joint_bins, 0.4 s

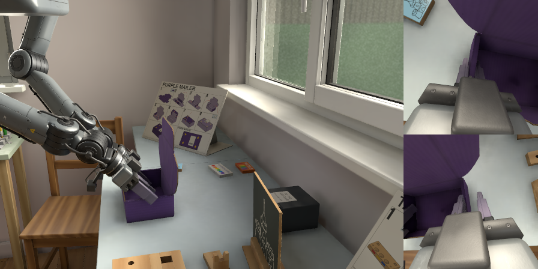R joints -33 -7 -7 97 -2 -24 -14, 331 -122 86, 65 17 -74, 24 -97 -1, 30. L joints -27 -9 -25 78 37 -13 6, 289 101 25, 61 16 -77, 25 -97 0, 14. Torso joints 605. Base. Camera 453 -1025 525, 2 96 -29, 100 -2 -1

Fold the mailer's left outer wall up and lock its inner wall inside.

132 163 144 152 62 120 161 179 125 129 127 136 129 125 125 10 129 128 128 128
